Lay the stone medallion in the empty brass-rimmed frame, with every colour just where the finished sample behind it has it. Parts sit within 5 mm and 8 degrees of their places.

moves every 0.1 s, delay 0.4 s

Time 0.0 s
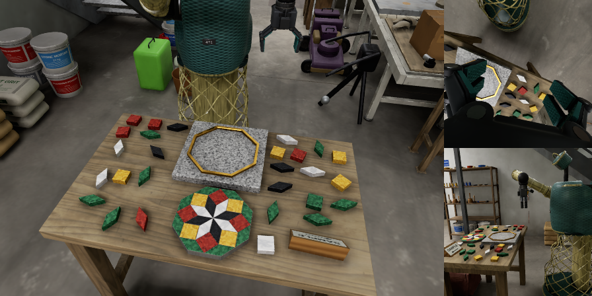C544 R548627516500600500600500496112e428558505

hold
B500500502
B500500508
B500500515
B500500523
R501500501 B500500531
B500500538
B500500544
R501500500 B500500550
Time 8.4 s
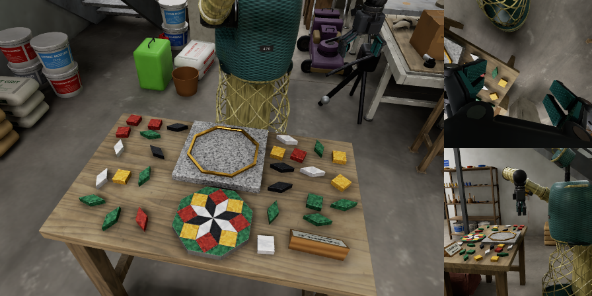C544 R618627508501600500600499507112e500558484

hold
hold
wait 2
R499501498500501500500
R497505490500503500500
R494512477501507500500e491502498
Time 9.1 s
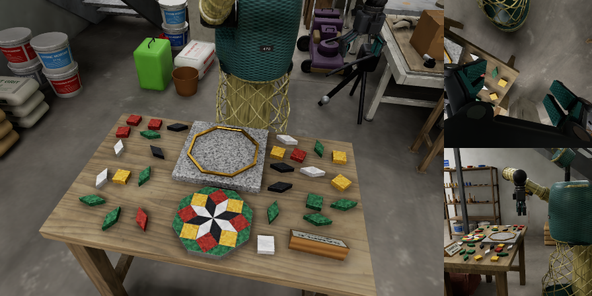C544 R618627508500600500600500507112e500558484

R489519464502512500500e486502498
R483526452501516500500e481503497
R476531441501519500500e476504496
R467536434501522500500e472506495
R458541428501524500500e469507496
R450544426500525500500e467507497
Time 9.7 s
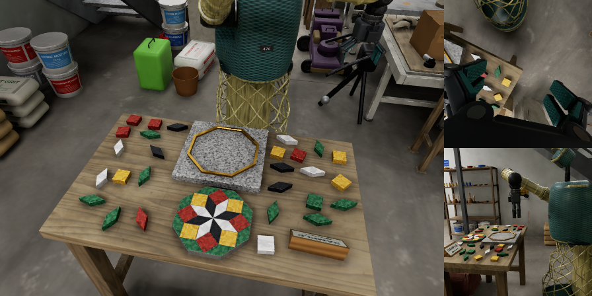C544 R615632498500600502600500496112e497559483

R442544426499526500500e466507498
R436544429498525501500e467507499
R433542436498523501500e469507500
R433539445498522501500e471506501
R437534455498519501500e475505502
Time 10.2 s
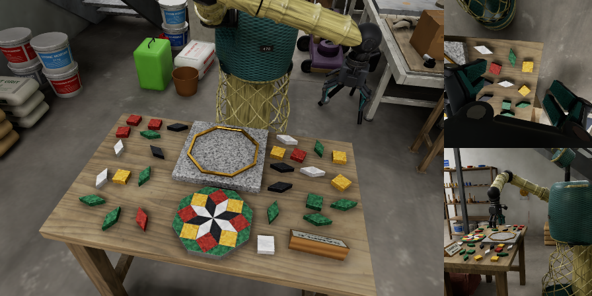C544 R596653461501600504589501455112e481563480

R446527464498515502500e480504502
R458520474498511502500e486502502
R473512484498508501500e491500502
R487505494
R497501499
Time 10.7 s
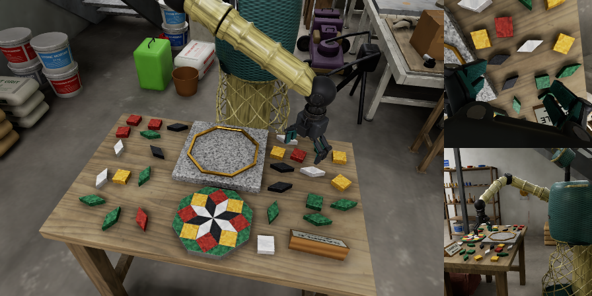C544 R561676428502600502562501422112e464568480

hold
hold
hold
hold
hold
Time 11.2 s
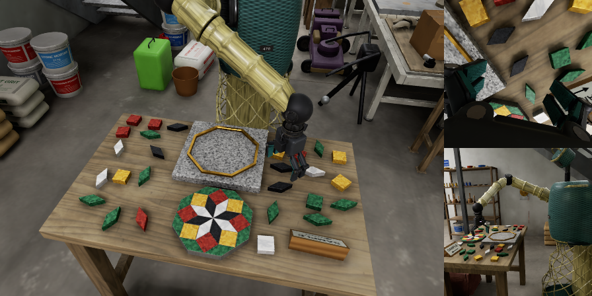C544 R547682420501600500552500414112e459569481

R501499501
hold
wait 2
R500509500500500500460
R500519500500500500460
R500527500500500500460
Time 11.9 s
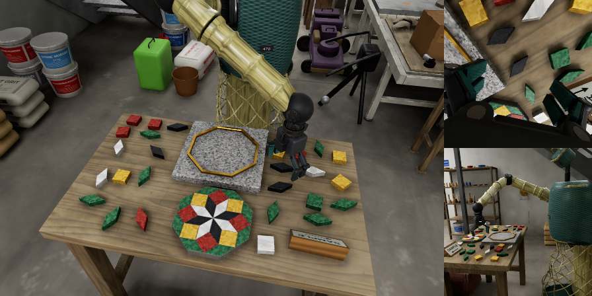C544 R548682420500600500552500415112e460569481

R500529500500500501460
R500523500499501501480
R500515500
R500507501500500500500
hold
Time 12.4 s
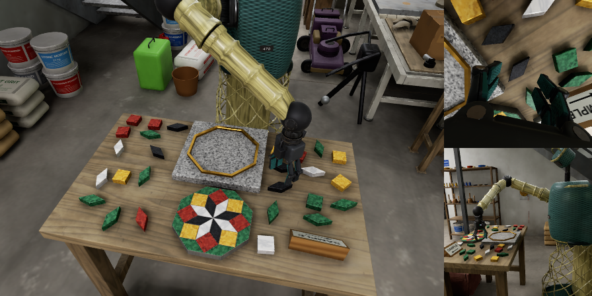C544 R547691420500600500552500415063e461572479

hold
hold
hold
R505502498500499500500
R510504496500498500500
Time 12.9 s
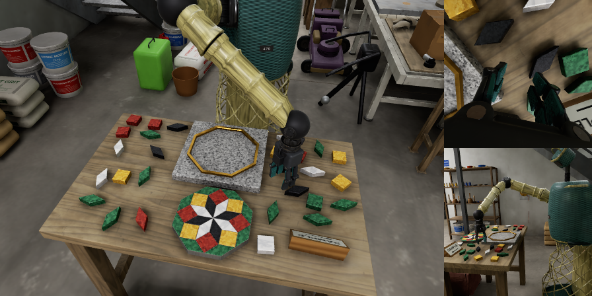C544 R547697420499600500552500414054e462576477

R512505495500497500500
R513507495500497500500
R512510496500498500500
R509512496500498500500e511507496
R505512498
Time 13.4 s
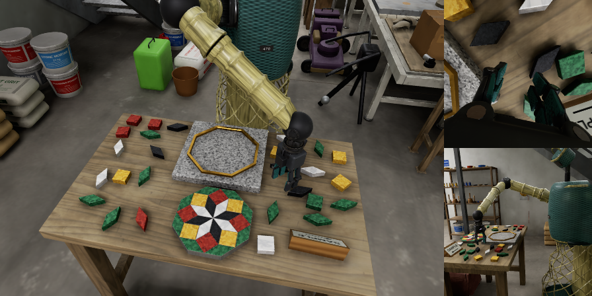C544 R550697418499600500553500415054e464577476

R502511499
R500507500
R499507501500500500470
hold
R499507502
